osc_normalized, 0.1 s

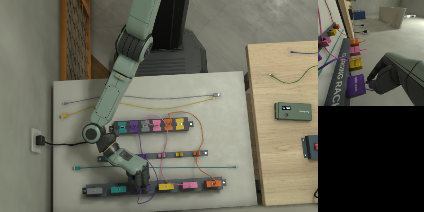R 719 -114 966, 82 18 -54, 14 85 50, 0, tips 11 52 146, 22 66 151, 8 54 75, -13 52 68. Base. Camera 686 -52 2269, -20 1 -98, 5 100 0

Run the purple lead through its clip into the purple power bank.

[0.000, 0.000, 0.000, -0.018, 0.003, -0.005, 0.99, 0.000, 0.000, 0.000, 0.000, 0.000, 0.000, 0.000, 0.000, 0.000, 0.000, 0.000, 0.000, 0.000, 0.000, 0.000]
